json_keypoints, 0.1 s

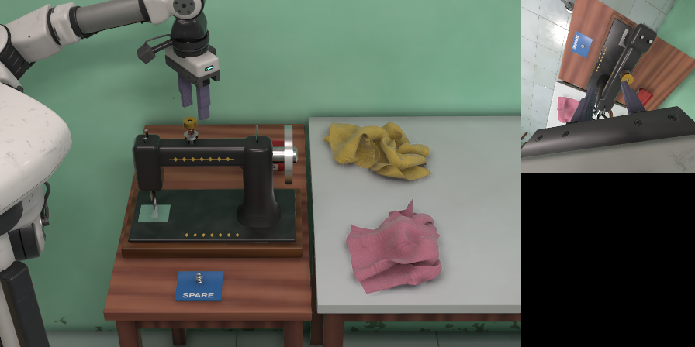R 676 -36 333, 0 0 -100, 32 95 0, 46. Camera -379 -927 1212, 65 46 -60, 56 -83 -2
{"arm": {"points": [676.3, -36.1, 452.8, 665.5, -67.8, 332.9, 686.5, -4.9, 332.7]}}

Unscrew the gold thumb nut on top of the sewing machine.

{"arm": {"points": [699.1, -10.0, 435.8, 686.4, -41.0, 315.9, 711.2, 20.5, 315.7]}}
